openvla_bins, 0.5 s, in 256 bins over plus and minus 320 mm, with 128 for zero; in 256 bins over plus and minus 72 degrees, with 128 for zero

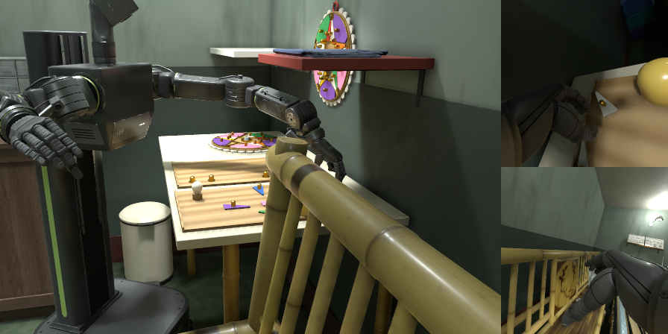R -262 -4 633, 69 73 1, 32 -30 -90, 81, tips 13 -10 103, 18 89 104, 3 90 105, -11 90 102, -24 88 86. L 216 39 1185, -2 96 28, -86 -17 49, 31, tips 13 -17 104, 20 -61 105, 5 -61 105, -8 -34 55, -18 -33 50. Base. Camera 437, 1 -96 -29

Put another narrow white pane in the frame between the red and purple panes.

128 128 128 128 128 128 255 128 128 128 128 128 128 128 128 128 128 128 128 128 128 128 131 135 122 128 127 127 97 128 128 128 128 128 128 128 128 128 128 128 128 128 128 128 128 128 128
